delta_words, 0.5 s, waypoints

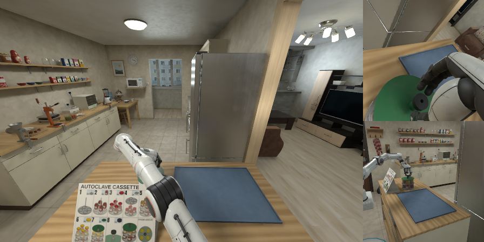R -217 618 666, 0 100 1, 87 0 48, 47, tips 21 32 176, 33 101 178, 9 101 178, -14 58 91, -30 56 84. Base. Camera 819, 0 37 93, 100 0 0

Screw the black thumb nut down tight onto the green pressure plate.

R right 7 up 68 near 16 open 12t500494501i500506500m500506500r500500501l501499501 B500500500
